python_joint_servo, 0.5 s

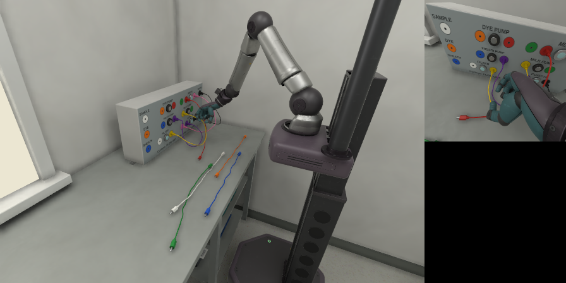R joints 22 44 -12 105 93 42 -93, 548 -129 1009, 6 45 -89, 99 -13 0, 13, tips 18 27 107, 17 67 108, 7 44 75, -10 41 66, -21 39 59. Torso joints 818. Base. Camera 74 862 1455, 34 -82 -45, -92 -40 4
arm.servo_j([0.380, 0.772, -0.212, 1.841, 1.625, 0.731, -1.616])
arm.gripper.move(0.013)
arm.move_thumb(0.018, 0.027, 0.107)
arm.move_index(0.017, 0.067, 0.108)
arm.move_middle(0.007, 0.044, 0.075)
arm.move_ring(-0.010, 0.041, 0.066)
arm.move_little(-0.021, 0.039, 0.059)
torso.move(0.818)
base.move(0.000, 0.000, 0.000)

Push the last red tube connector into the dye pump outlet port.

arm.servo_j([0.362, 1.071, -0.124, 1.771, 1.692, 0.794, -2.014])
arm.move_thumb(0.018, 0.026, 0.107)
arm.move_ring(-0.010, 0.040, 0.066)
